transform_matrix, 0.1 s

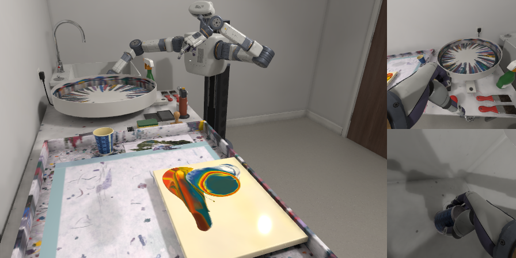R 514 -602 651, 0 0 -100, 9 -100 0, 52, tips 15 11 124, 21 76 126, 4 80 125, -13 75 122, -28 90 109. L 498 227 1091, -1 -44 -90, -98 18 -8, 34, tips 15 12 123, 20 -38 68, 6 -37 69, -13 -107 122, -19 -35 59. Base. Camera 1655 1270 1366, -69 -59 -42, -65 76 1
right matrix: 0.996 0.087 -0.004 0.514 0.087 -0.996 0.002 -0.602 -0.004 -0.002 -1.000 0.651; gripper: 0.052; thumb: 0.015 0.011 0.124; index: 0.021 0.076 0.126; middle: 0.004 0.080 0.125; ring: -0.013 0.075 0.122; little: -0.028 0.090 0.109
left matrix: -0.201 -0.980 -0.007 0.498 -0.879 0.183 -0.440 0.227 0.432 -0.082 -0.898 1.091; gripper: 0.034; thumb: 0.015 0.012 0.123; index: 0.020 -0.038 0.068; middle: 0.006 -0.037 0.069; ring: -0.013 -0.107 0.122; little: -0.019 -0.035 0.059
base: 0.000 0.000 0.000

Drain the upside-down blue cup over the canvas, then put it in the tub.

right matrix: 0.997 0.079 0.008 0.514 0.079 -0.997 0.001 -0.602 0.008 0.000 -1.000 0.625; gripper: 0.037; thumb: 0.015 0.015 0.124; index: 0.021 0.074 0.125; middle: 0.004 0.079 0.125; ring: -0.013 0.075 0.121; little: -0.027 0.090 0.109
left index: 0.020 -0.037 0.069
